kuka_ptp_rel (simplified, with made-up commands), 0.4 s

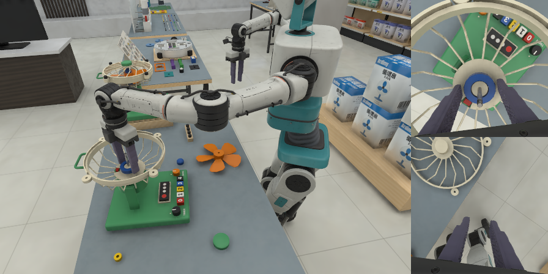R joints 117 68 -116 127 -83 83 -90, 353 -285 212, 0 0 -100, -55 -83 0, 38. L joints 92 56 -93 60 91 -89 -106, 543 484 194, 0 0 -100, -94 35 0, 67. Torso joints 387. Base. Camera 72 980 756, 28 -76 -59, -94 -33 -2

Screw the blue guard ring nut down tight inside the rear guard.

R: PTP_REL {A1 -1.12, A2 0.20, A3 1.61, A4 -0.06, A5 -0.01, A6 0.74, A7 0.02}
L: PTP_REL {A1 -0.17, A2 -0.03, A3 0.61, A4 -0.07, A5 -0.27, A6 -0.51, A7 50.49}
SET_torso({t1 -1.6})
